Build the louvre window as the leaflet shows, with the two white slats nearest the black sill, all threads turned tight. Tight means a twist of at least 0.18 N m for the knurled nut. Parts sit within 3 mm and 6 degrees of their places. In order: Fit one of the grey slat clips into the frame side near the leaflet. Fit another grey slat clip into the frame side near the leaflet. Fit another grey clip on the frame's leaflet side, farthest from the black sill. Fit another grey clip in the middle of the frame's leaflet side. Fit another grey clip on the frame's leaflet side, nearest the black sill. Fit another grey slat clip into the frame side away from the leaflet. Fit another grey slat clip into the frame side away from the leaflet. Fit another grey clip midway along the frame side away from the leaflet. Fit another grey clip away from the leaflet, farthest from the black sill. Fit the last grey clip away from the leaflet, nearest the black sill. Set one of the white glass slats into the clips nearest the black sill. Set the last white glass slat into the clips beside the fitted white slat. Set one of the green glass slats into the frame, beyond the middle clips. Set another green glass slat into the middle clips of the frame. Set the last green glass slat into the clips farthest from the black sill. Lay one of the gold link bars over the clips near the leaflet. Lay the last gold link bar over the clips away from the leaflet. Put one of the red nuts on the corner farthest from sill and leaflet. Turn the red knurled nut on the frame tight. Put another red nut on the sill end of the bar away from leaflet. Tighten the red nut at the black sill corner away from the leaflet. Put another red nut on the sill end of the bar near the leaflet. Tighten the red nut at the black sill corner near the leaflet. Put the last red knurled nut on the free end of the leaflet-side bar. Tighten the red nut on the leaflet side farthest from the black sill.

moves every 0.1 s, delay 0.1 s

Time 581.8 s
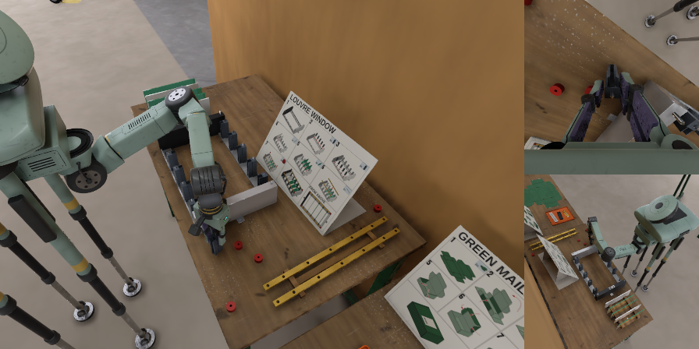C547 R470704374500600500414500552023e442648459

hold
hold
R499498500
R498487500
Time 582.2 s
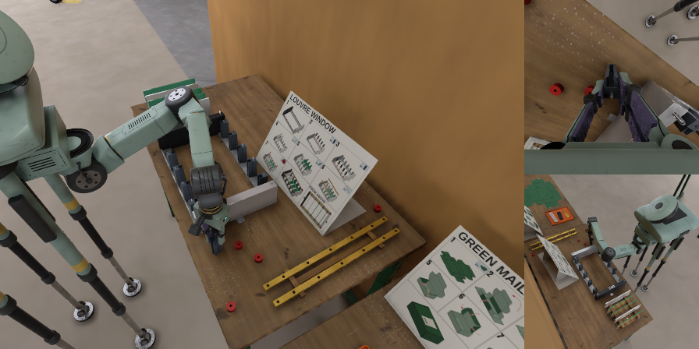C547 R470704374500600500414500552021e442648459

R496473502500498499500
R488459508500490499500
R478451515500483500500
R474450522500479501500
